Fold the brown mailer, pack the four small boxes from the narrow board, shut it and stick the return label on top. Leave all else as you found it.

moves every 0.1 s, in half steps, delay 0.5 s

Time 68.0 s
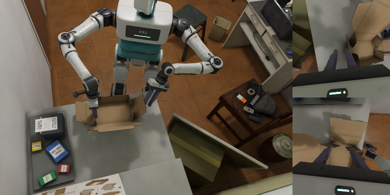C559 R462805400501600493482507598074e421738468 L537803415464580452414451484039e634756465

R501522506 L468492494
R501520506503500500496
hold
R499518504
R499518504502498501500 L498502499
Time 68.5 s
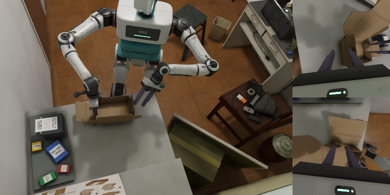C559 R462807402501600493482507598031e420739469 L524800413456575450419443485054e628758461

R496518505
hold
hold
R496520505504500501494
hold
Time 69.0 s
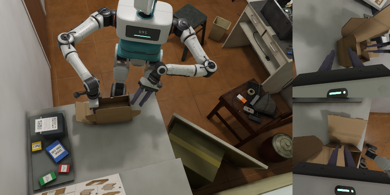C559 R463808402501600493482507598022e420739469 L522799413456575450420443484054e625758459

hold
hold
R496516505
hold
R498516503
hold
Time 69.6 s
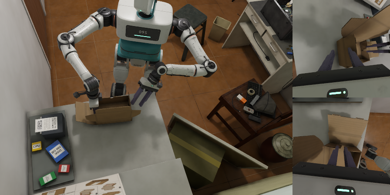C559 R463808402501600493482507598018e420739469 L522799413456575450420443484054e625758459

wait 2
L481506496501502496500
L462510494500502493500
L458516494501502488500
R496516505 L462520494502502487500
L461524492504502481500
L461522492506500475500
L474518496505498466500
